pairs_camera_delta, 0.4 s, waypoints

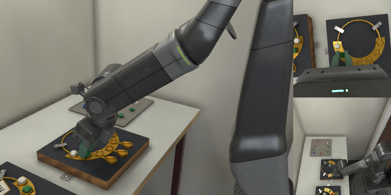R -158 138 726, -39 74 54, 47 -35 81, 15. Base. Camera 1286, 5 -91 -42

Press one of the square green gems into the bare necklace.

position x=-1 y=-3 z=-1 rotation rx=-0.4 ry=+0.4 rz=-0.8 grip=-15 | base forward=+0 left=+0 turn_left=+0.0
